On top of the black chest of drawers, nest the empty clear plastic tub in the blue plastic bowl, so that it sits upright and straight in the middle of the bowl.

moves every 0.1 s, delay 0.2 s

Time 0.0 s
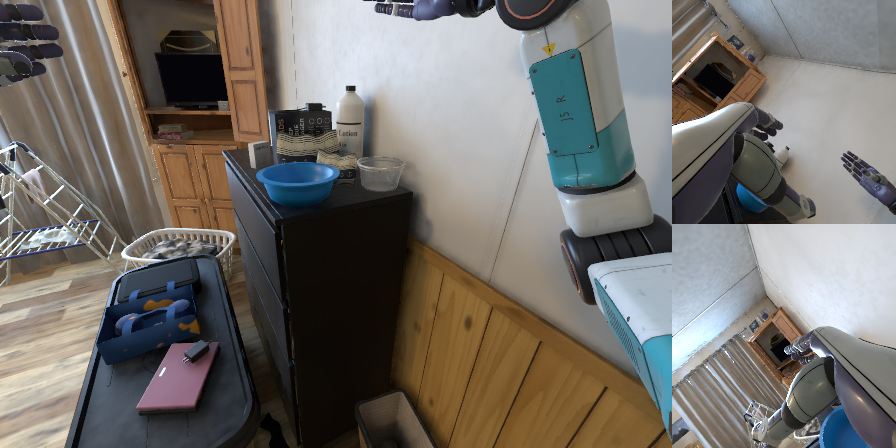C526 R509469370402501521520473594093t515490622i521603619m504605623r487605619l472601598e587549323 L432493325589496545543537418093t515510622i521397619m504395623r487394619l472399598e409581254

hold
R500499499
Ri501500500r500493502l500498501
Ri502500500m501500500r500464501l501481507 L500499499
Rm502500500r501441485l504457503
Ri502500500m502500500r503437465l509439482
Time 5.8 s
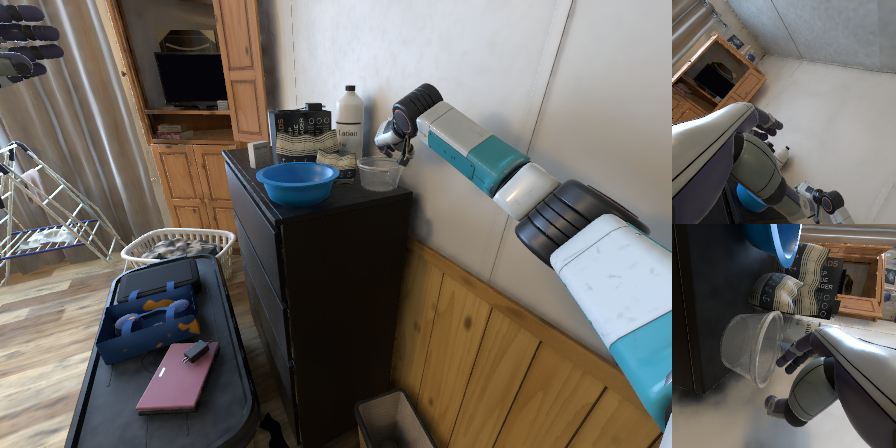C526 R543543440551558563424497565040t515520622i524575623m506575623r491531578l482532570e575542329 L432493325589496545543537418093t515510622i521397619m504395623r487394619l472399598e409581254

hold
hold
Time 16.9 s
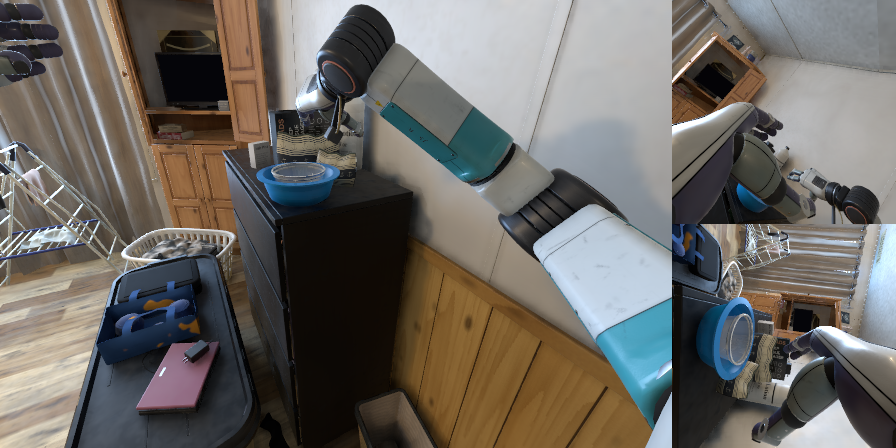C526 R499520396533556576414485548093t515490622i524604619m506605623r491531578l481532570e570539331 L432493325589496545543537418093t515510622i521397619m504395623r487394619l472399598e409581254

hold
L501499499
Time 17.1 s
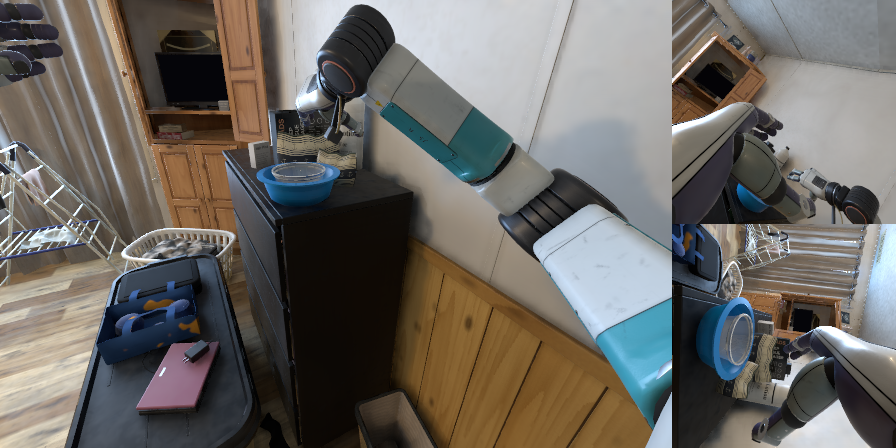C526 R499520396533556576414485548093t515490622i524604619m506605623r491531578l481532570e570539331 L432493325589496545543537418093t515510622i521397619m504395623r487394619l472399598e409581254

hold
hold
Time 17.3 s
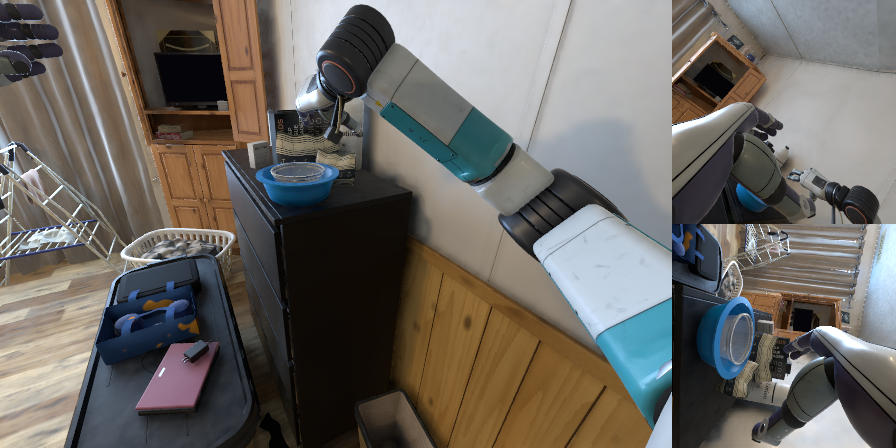C526 R499520396533556576414485548093t515490622i524604619m506605623r491531578l481532570e570539331 L432492325589496545543537418093t515510622i521397619m504395623r487394619l472399598e409581254

hold
hold
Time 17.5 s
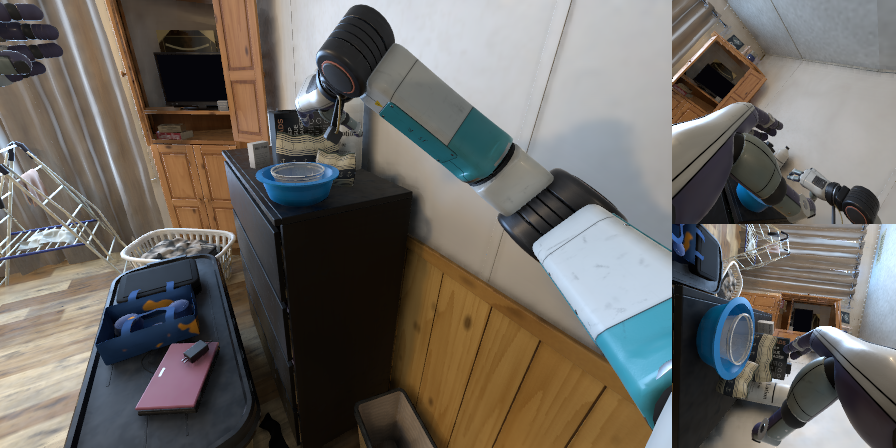C526 R499520396533556576414485548093t515490622i524604619m506605623r491531578l481532570e570539331 L432493325589496545543537418093t515510622i521397619m504395623r487394619l472399598e409581254

hold
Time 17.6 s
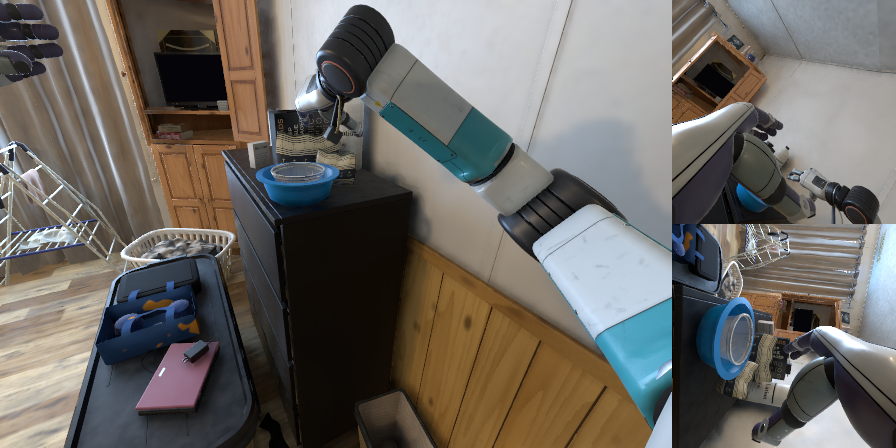C526 R499520396533556576414485548093t515490622i524604619m506605623r491531578l481532570e570539331 L432493325589496545543537418093t515510622i521397619m504395623r487394619l472399598e409581254

hold
R501499499
hold
hold
hold
hold
R500500499
hold
hold
hold
hold
R500499500
hold
hold
hold
hold
hold
hold
hold
hold
L500499499
hold
L500500500
L500500501
hold
hold
hold
hold
hold
hold
hold
hold
hold
hold
hold
hold
hold
hold
hold
hold
hold
hold
hold
hold
hold
hold
hold
hold
hold
hold
hold
hold
hold
hold
R499500499 L500500499
R498500499 L499500499
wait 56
R502499499
hold
R500500500
hold
R499499499
hold
R500499500
hold
R501499499
done
